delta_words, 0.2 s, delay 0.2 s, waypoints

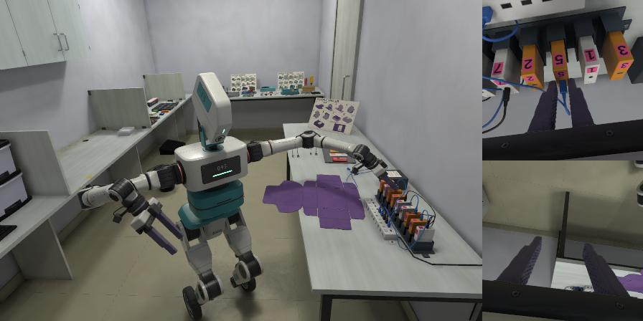R -263 647 786, 57 82 -4, 7 0 100, 70. L 719 730 1233, 68 73 -7, 9 1 100, 18. Base. Camera 860, -2 40 91, 100 6 0

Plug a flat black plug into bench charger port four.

R down 1 tipaway 0 L left 16 up 20 away 1 tipaway 0 open 4 B500500500
